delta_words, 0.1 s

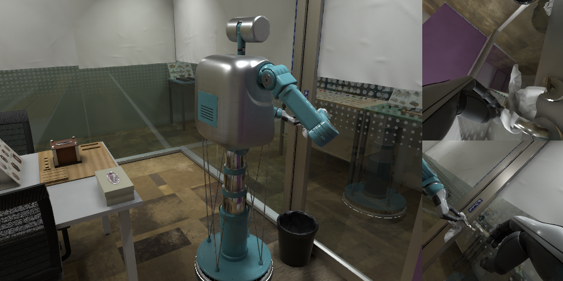R 590 475 1583, 28 77 58, 34 -64 69, 30, tips 15 24 124, 24 69 126, 7 70 125. L 568 515 1846, 95 -11 30, -32 -50 81, 0, tips 14 -42 124, 21 -52 125, 4 -50 125. Base. Camera 1517, -1 34 94, 100 2 0

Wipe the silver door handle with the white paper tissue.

R right 0 open 1t500500500 L right 17 near 26 tipaway 0t503487495i499509496m500504498 B500500500
